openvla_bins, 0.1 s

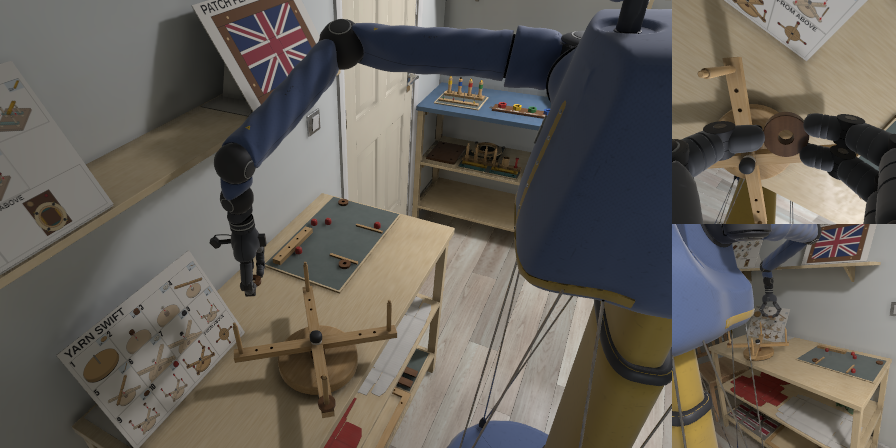R -215 153 1303, 5 81 58, -2 -58 81, 32, tips 0 -29 158, 15 26 159, -15 26 159. Base. Camera 1112, -4 -82 -58

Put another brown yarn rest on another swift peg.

122 138 114 127 123 125 29 128 128 128 128 128 128 128 128 128 128 128 128
